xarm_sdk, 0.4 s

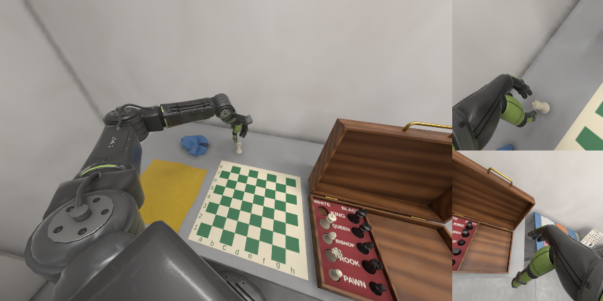R 411 -395 350, 0 0 -100, 100 0 0, 96, tips 15 -12 123, 21 106 124, 4 106 125, -13 107 122, -28 104 102. L 572 340 98, 0 1 -100, -100 3 0, 36, tips 15 -21 124, 24 -72 126, 6 -72 126, -10 -41 66, -21 -39 59. Base. Head 37 43. Camera 88 50 538, 58 44 -68, 60 -80 0
right.set_servo_cartesian([411.5, -395.3, 350.2, -179.9, -0.1, 90.0])
right.set_gripper_position(850)
right.move_thumb(14.9, -12.0, 123.1)
right.move_index(21.1, 105.6, 124.2)
right.move_middle(3.9, 106.3, 125.3)
right.move_ring(-12.6, 106.7, 121.6)
right.move_little(-28.1, 104.4, 102.2)
left.set_servo_cartesian([572.2, 339.9, 97.5, -179.9, 0.3, -91.5])
left.set_gripper_position(318)
left.move_thumb(14.5, -21.3, 124.4)
left.move_index(23.8, -72.1, 125.8)
left.move_middle(6.5, -72.3, 125.7)
left.move_ring(-9.8, -40.5, 66.3)
left.move_little(-21.5, -39.3, 59.1)
base.move(0.0, 0.0, 0.0)
head.move(37.1, 43.1)

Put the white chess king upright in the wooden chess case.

right.set_servo_cartesian([411.7, -395.1, 350.1, -179.9, -0.1, 90.0])
left.set_servo_cartesian([573.4, 339.1, 75.7, -179.9, 0.3, -91.4])
left.set_gripper_position(317)
left.move_thumb(14.7, -22.0, 124.4)
left.move_index(24.5, -71.6, 125.7)
left.move_middle(6.4, -72.2, 125.6)
left.move_ring(-9.8, -40.6, 66.4)
left.move_little(-21.7, -39.5, 58.9)
base.move(0.0, -0.1, 0.0)
